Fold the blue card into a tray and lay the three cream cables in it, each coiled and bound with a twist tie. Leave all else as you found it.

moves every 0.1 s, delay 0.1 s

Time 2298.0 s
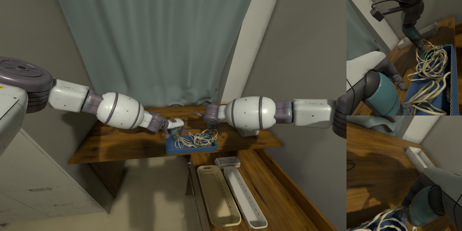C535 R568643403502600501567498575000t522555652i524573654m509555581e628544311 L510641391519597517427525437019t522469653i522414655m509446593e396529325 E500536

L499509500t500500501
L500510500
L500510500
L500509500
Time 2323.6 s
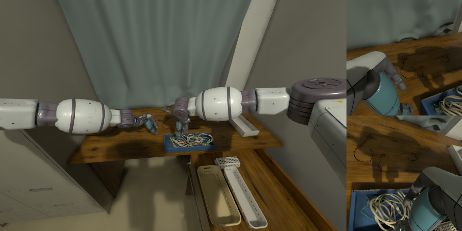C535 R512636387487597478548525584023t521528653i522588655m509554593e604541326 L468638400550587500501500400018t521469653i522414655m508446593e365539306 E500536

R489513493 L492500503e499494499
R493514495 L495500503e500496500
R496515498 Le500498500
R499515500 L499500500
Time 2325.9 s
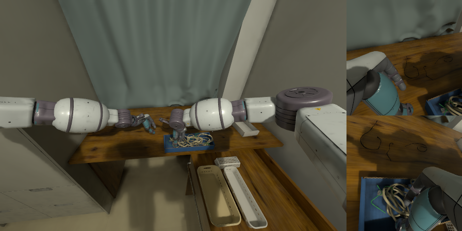C535 R507651384487597478548526584016t521533653i523584655m509554593e599549328 L465638401550587500501500400018t521469653i522414655m508446593e364537305 E500536

Ri501495500
Rt500503500i501495500
Rt500504500i501495500
Rt500504500i500495500
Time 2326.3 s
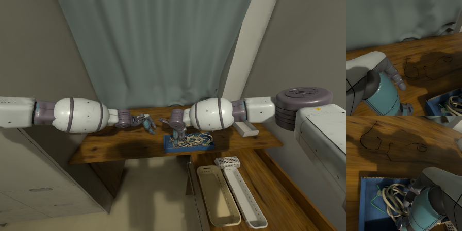C535 R507651384487597478548526584010t521536653i524579655m509554593e599549328 L465638401550587500501500400018t521469653i522414655m508446593e364537305 E500536

Rt500504500i500495500
Rt500504500i500495500
Rt500505500i501494500
Rt500505500i501494500
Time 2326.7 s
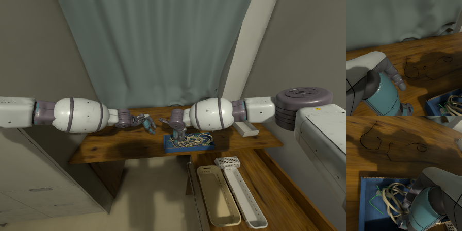C535 R507651384487597478548526584005t521539653i524574655m509554593e599549328 L465638401550587500501500400018t521469653i522414655m508446593e364537305 E500536

Rt500506500i501493500
Rt500507499i501492499
Rt500508499i501492498
Rt501504499i501494498
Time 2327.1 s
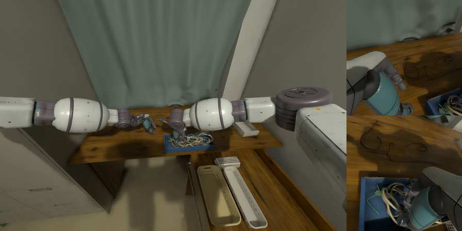C535 R507651384487597478548526584000t521543654i524569656m509554593e599549328 L465638401550587500501500400018t521469653i522414655m508446593e364537305 E500536

Rt501508498i501492498m500500498
Rt502513496i502487496m500499496
Rt502517494i503484494
Rm500500496
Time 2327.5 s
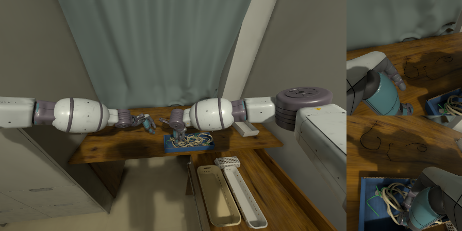C535 R507651384487597478548526584000t521544654i525565655m509554592e599549328 L465638401550587500501500400018t521469653i522414655m508446593e364537305 E500536

Rt502518494i503485494m500500496
Rm500500496
Rm500500496
Rt501517495m500500496
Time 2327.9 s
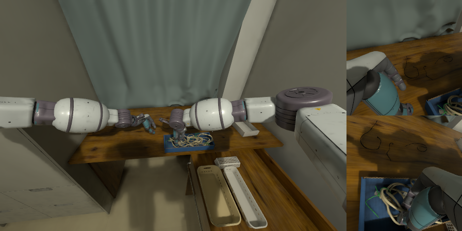C535 R507651384487597478548526584000t522545653i526564655m509554586e599549328 L465638401550587500501500400018t521469653i522414655m508446593e364537305 E500536

Rm500500496
Rm500500496
hold
Rm500501498
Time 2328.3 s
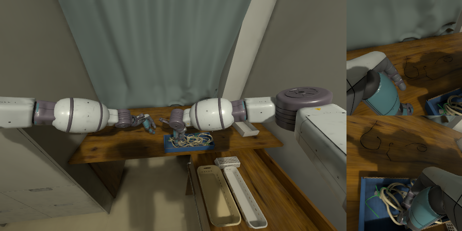C535 R507651384487597478548526584000t522545654i527564655m509554582e599549328 L465638401550587500501500400018t521469653i522414655m508446593e364537305 E500536

Rm500502498
hold
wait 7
R501496501500500502500
R503491503499500504500
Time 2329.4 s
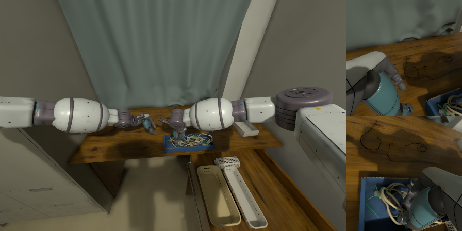C535 R507651384487597478548526584000t522546654i527564655m509556579e599549328 L465638401550587500501500400018t521469653i522414655m508446593e364537305 E500536

R505488504499500506500
R505488505500500506500
R504489505500500506500
R504489505499500506500
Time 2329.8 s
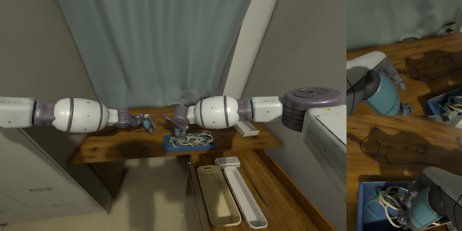C535 R509647386480595477546529584000t522546654i527564655m509556579e604548326 L465638401550587500501500400018t521469653i522414655m508446593e364537305 E500536

R505489505499500506500 L501500501
R505489505500500506500 L503500501
R506490505500500506500 L504500500
R506491505499500507500 L505500500
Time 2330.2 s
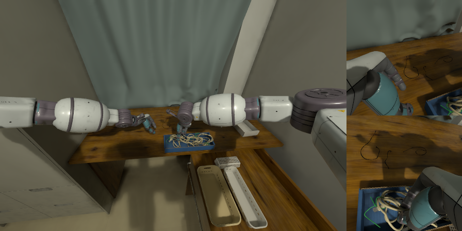C535 R510642388473593477543534584000t522546654i527564655m509556579e610548323 L465638402550587500501500400018t521469653i522414655m508446593e365537306 E500536

R506490506499500507500 L506499500
R507491506499500507500 L507500501
R508492506499500508500 L508500501
R509492506500500508500 L508500501
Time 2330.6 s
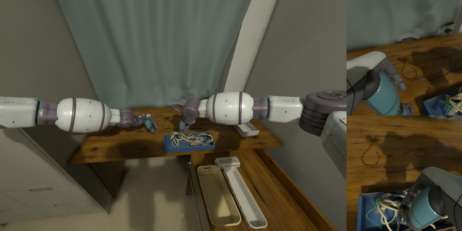C535 R512638390464590475540539583000t522546654i527564655m509556579e615548320 L468638402550587500501500400018t521469653i522414655m508446593e366538307 E500536

R508492507500500508500 L509499501
R508492507499500508500 L510500500
R508492507499500509500 L510500500
R508493506500500508500 L509501501
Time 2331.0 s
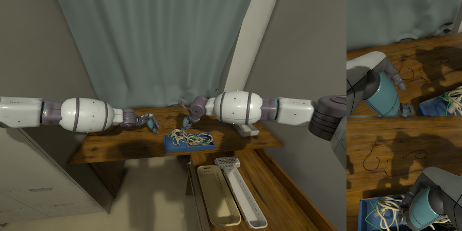C535 R515634393454585475535544583000t522546654i527564655m509556579e621550316 L471638402550587500501500400018t521469653i522414655m508446593e367539308 E500536

R505496504500500505500 L506501501
L502500500
hold
hold
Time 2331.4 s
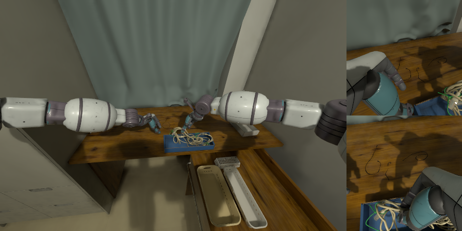C535 R517632395448581474531546583000t522546654i527564655m509556579e624551313 L474638402550587500501500400018t521469653i522414655m508446593e368540309 E500536

hold
hold
hold
R501501500499500506500 L501490496505505493500t500497500i500504500
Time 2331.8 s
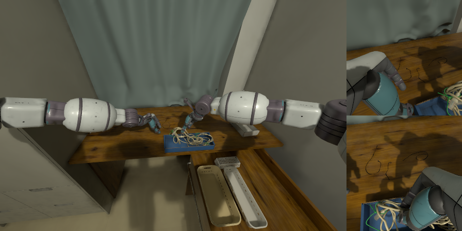C535 R517632394448581474532546583000t522546654i527564655m509556579e624551313 L474638402550587500501500400018t521469653i522414655m508446593e368540309 E500536

R501501500499500512500e512510490 L501480493511511486500t500495500i501506500
R503502499499500515500 L500476490514514483500i501506500
R502500500499500516500 L501474490514514483500t500496500i501505500
R503503500499500515500 L501477491514514484500t500497500
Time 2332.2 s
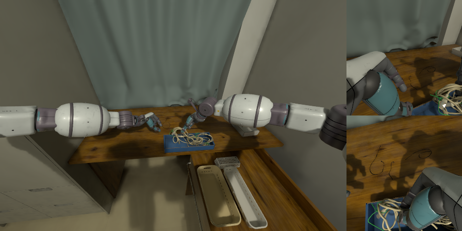C535 R517632394438573473525551582000t522546654i527564655m509556579e628555310 L475631400562578503489513401012t521465653i523419655m508446593e361546302 E500536

R503504501499500514500 L502479493516515485500t500501500
R502503501499500512500 L501483495518516487500t500496499i500506498m500500498
R501501501499501510500 L501486495519517489500t500498500i500501500m500499500
R501500501499501508500 L500488496521518491500i500503499m500500499
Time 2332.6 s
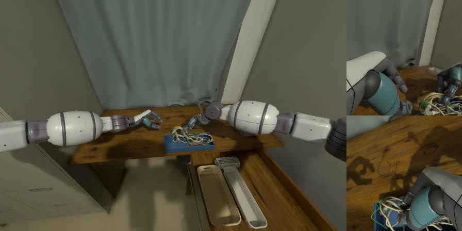C535 R517633394425560472514556582000t522546654i527564655m509556579e632562305 L477621397577564504474537411008t521463653i524423655m508446593e355558295 E500536

R501501500500500506500 L501491497523519493500t501495499i501506499m500500497
L501495498526520496500t500500501i500498500m500500501
R500501500500500502500 L501498500528520498500m500500501
L501499500529520499500
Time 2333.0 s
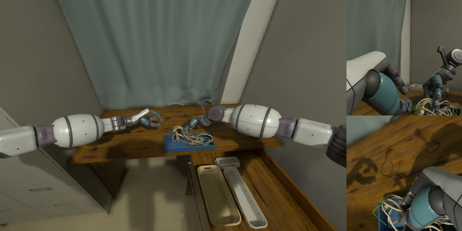C535 R518633394420553472510557581000t522546654i527564655m509556579e634566303 L477617395583556502458566438001t522459652i524428654m508446591e358565297 E500536

L501500500529520500500t500501500
L501499500530520500500
L501500500530520501500
L501501500530520501500
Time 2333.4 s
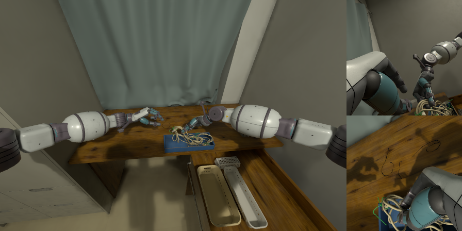C535 R518633394420552472509558581000t522546654i527564655m509556579e634566303 L477616395584554502447583484006t521461653i524423655m508446593e366569304 E500536

L501500500530520501500
L501500500530520501500
L501499500530520501500
L502499500530520501500e527491521
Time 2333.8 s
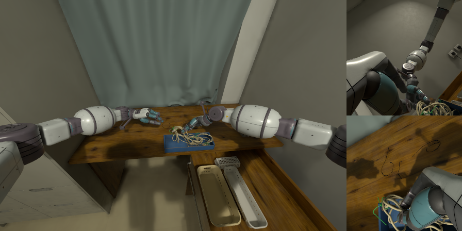C535 R518633394420552472509558581000t522546654i527564655m509556579e634566303 L477616395584554503448578535007t521461653i524423655m508446593e377571312 E500536

L502500499529520502500
L502500500530520502500
L502501500530520502500
L502501500530520502500
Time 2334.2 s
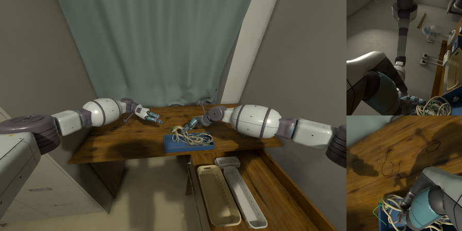C535 R518633394420552472509558581000t522546654i527564655m509556579e634566303 L478616395584554503464553576007t521461653i524422655m508446593e386567319 E500536

L502500499530520502500
L502501499530520502500e507481507
L503501499530520502500
L503501499530520502500
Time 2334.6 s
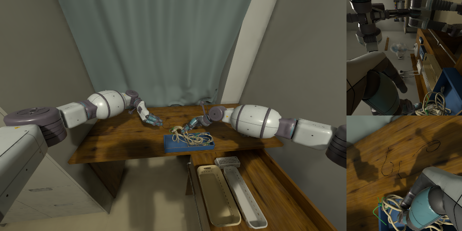C535 R518633394420552472509558581000t522546654i527564655m509556579e634566303 L478617394584554502488514598007t521461653i524422655m508446593e390562323 E500536

L503501500530519502500
L503502500530519501500
L504503499529519501500e491484496
L505504499529519502500e489484495
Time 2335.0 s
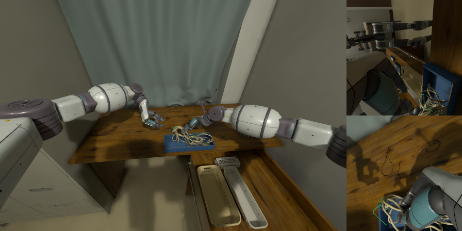C535 R518633394420552472509558581000t522546654i527564655m509556579e634566303 L479617394584554502513476596007t521461653i524422655m508446593e389555323 E500536

L505502500530518502500e487485493
L505505500530518501500e485490492
L506503500530519501500
L506507499529519501500
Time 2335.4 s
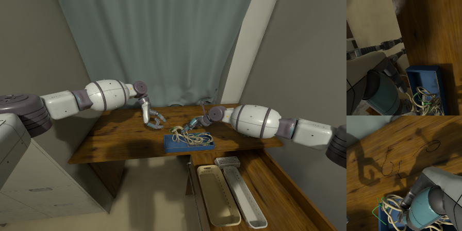C535 R518633394419552472509558581000t522546654i527564655m509556579e634566303 L482619394584554502540436565007t521461653i524422655m508446593e384550320 E500536

L507505500530518501500
L506505500530518501500
L506505499528517501500
L504503499518510500500
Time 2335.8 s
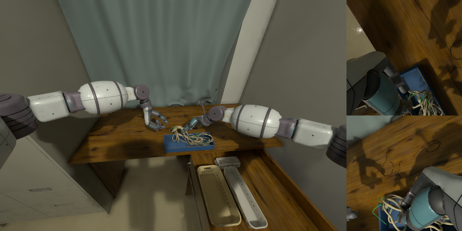C535 R518633394420552472509558581000t522546654i527564655m509556579e634566302 L484621394584554501552419526007t521461653i524422655m508446593e378549316 E500536

hold
L500500501501500500500
hold
hold
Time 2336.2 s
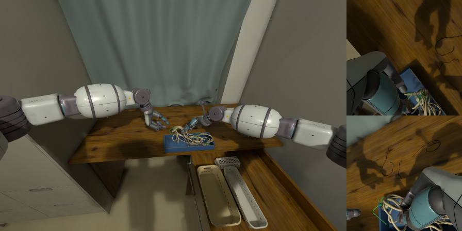C535 R518633394420552472509558581000t522546654i527564655m509556579e634566303 L486622394584554502554416500007t521461653i524422655m508446593e375549314 E500536

hold
L499507503502501494500t500498500
L499513507505503489500e490518491
L498517508506503488500t500495499i500503500m500500499e490522490
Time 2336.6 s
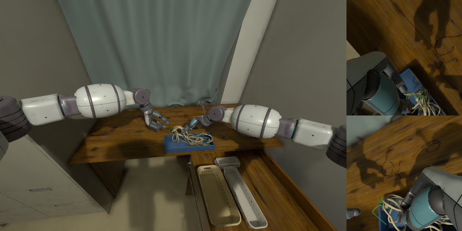C535 R518633394420552472509558581000t522546654i527564655m509556579e634566303 L486622394584554502554416500007t521461653i524422655m508446593e374550314 E500536

L500513507506503489500t500499500i500500501m500500501e492519492
L503510504504502492500t500499500i500499500e496515495
L506508502502501496500t500496499i500504499m500500499
L509503501501500498500t500501500i500502500m501500500
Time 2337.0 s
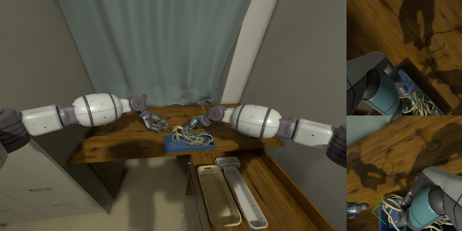C535 R518633394420552472510558581000t522546654i527564655m509556579e634566302 L487628397592539501539408491004t522458653i524423655m508446593e372558311 E500536

L509505500
R500501500 L508505500m500500501
L508503501
L508503500
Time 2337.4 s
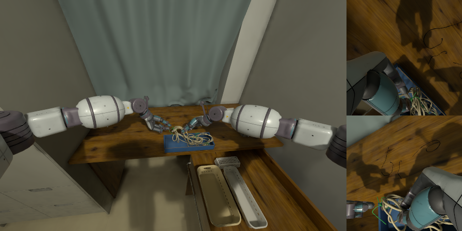C535 R518633394420552472509558581000t522546654i527564655m509556579e634566303 L490629397593537501537408490003t521459653i524425655m509446593e373560312 E500536

L508503500
L505502500
L502501500
hold
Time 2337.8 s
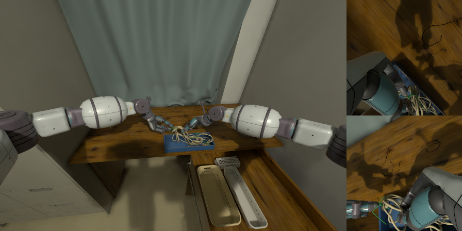C535 R518633394420552472509558581000t522546654i527564655m509556579e634566303 L493631397593537501537408490003t521459653i524425655m508446593e375560313 E500536

hold
hold
L502500500
L504501500
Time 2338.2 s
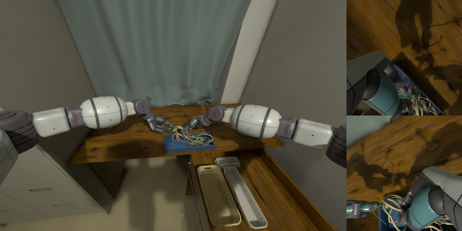C535 R518633394420552472509558581000t522546654i527564655m509556579e634566303 L493631397593537501537408490003t521459653i524425655m508446593e375560313 E500536

L505502501
L504502501
L504501501
L504501500
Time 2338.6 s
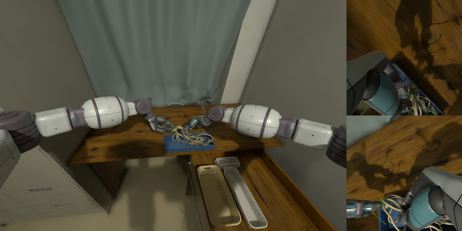C535 R518633394420552472509558581000t522546654i527564655m509556579e634566303 L495631398593537501537408490003t521459653i524425655m508446593e376561314 E500536

L505502500
L505502500
hold
hold
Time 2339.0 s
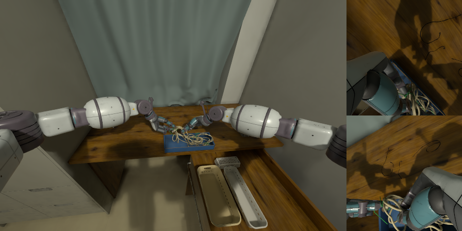C535 R518633394420552472509558581000t522546654i527564655m509556579e634566303 L497632398593537501537408490003t521459653i524425655m508446593e377561315 E500536

hold
L500500500
hold
Lt500497500i500504500
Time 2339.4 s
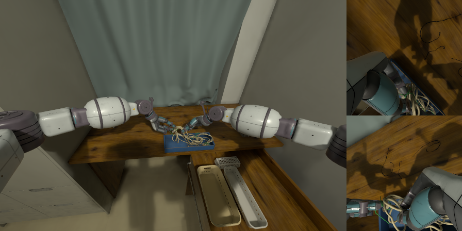C535 R518633394420552472509558581000t522546654i527564655m509556579e634566303 L497632398593537501537408490003t521459653i524425655m508446593e378561315 E500536

L500501500t500495500i501505500
Li501506500
L499502500t500495500i501506500
Lt500496500i501506500
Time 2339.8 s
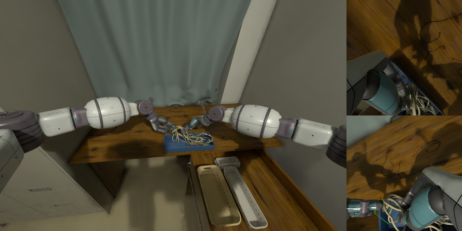C535 R518633394420552472509558581000t522546654i527564655m509556579e634566303 L497632398593537501537408490000t522455653i525430655m508446593e378561315 E500536

L500502500t500496500i501506499
L500501500t500496500i501506499
Lt499495500i500505499
Lt500495500
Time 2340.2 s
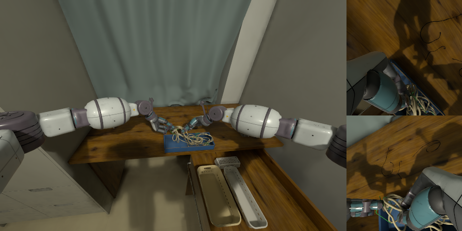C535 R518633394420552472509558581000t522546654i527564655m509556579e634566303 L497633398593537501537408490000t522451654i525435655m508446593e378562315 E500536

Lt500494500
Lt501492498i501506498m500500499
Lt502486495i502512496m500500496
Lt502480493i503517493
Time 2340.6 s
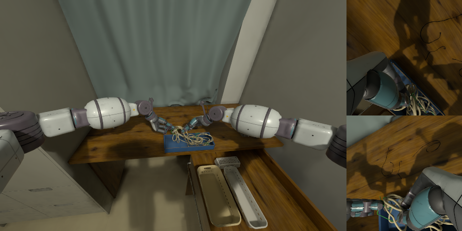C535 R518633394420552472509558581000t522546654i527564655m509556579e634566303 L497633398593537501537408490000t521451655i525437655m508446593e378562315 E500536

Lm500500496
Lm500500496
Lm500500496
Lm500500496
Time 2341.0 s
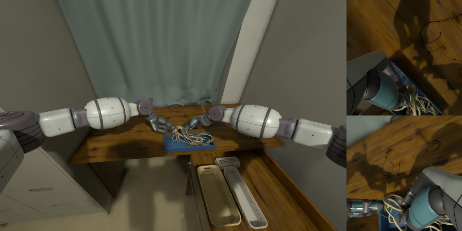C535 R518633394420552472509558581000t522546654i527564655m509556579e634566303 L497633398593537501537408490000t520449654i525436655m508446588e378562315 E500536

R500500501500498500500 L500500499m500500496
R500500502500494500500 L500500498m500500496
R499500503500490500500 L499500497m500500496
R499500504500488500500 L499500497m500500497
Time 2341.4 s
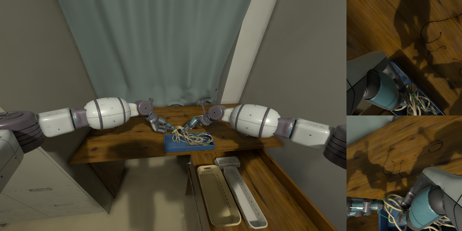C535 R518633395421552468505558581000t522546654i527564655m509556579e633567303 L497633397593537501537408490000t520449654i525436655m508446582e377562315 E500536

R499499504500488500500 L499499497m500499497
R500500503500489500500 L499499496
R500500503500489500500e488502509 L499499496
R500500503500489500500 L499500496
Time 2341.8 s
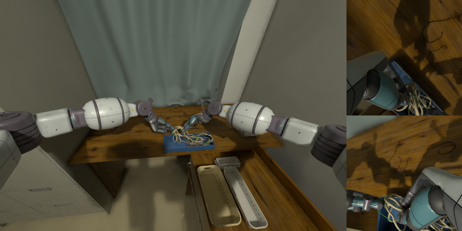C535 R518633395428553455491558581000t522546654i527564655m509556579e628570307 L496632396593537501537408490000t520449654i525436655m508445579e376561314 E500536

R499499504500489500500 L499500497
R499501504500489500500 L498501497
R498500504500488500500 L499500497
R499499504500488500500 L499499497
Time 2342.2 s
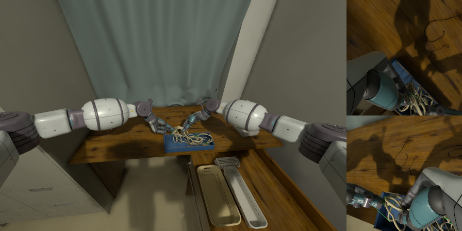C535 R518633396436552444478558579000t522546654i527564655m509556579e622571311 L496633395593537501537408490000t520449654i525436655m508445579e375561313 E500536

R499499503500489500500 L499499496
R499500503500489500500 L499499496
R499500502500491500500 L499499497
R499500501500495500500
